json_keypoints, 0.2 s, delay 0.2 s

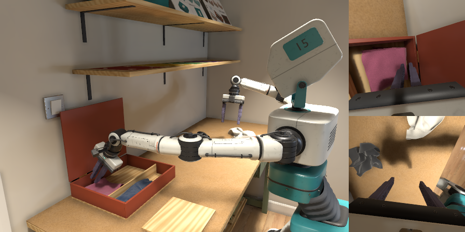R 515 -304 171, -4 24 -97, -99 -16 0, 89. L 731 538 60, 56 12 -82, 81 14 57, 16. Base. Camera -179 1092 596, 62 -75 -25, -77 -63 -1
{"right": {"points": [519.8, -333.5, 287.5, 568.9, -295.6, 171.3, 461.4, -313.3, 171.1]}, "left": {"points": [664.3, 524.6, 159.0, 746.0, 540.9, 70.7, 716.9, 536.0, 50.2]}, "base": [0.0, 0.0, 0.000]}

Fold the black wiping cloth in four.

{"right": {"points": [519.9, -333.7, 287.2, 569.0, -295.8, 171.0, 461.6, -313.5, 170.8]}, "left": {"points": [652.2, 523.0, 181.8, 738.8, 536.6, 96.9, 702.8, 530.6, 71.0]}, "base": [0.0, 0.1, 0.000]}
